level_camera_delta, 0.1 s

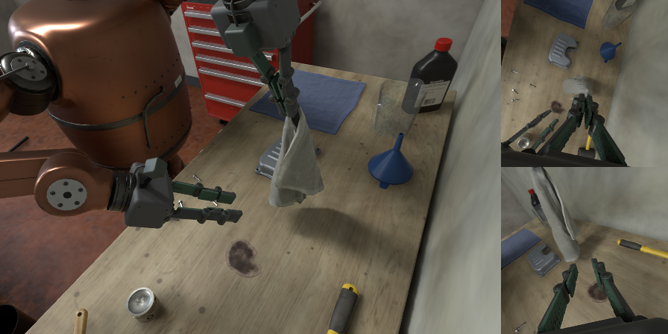R -93 460 344, 76 60 24, 30 0 -95, 34. L 31 289 417, 25 96 8, 84 -18 -52, 2. Camera 1533, -7 72 69, 99 10 0

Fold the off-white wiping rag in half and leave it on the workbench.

R516508520502504495500 L502524509500478502498
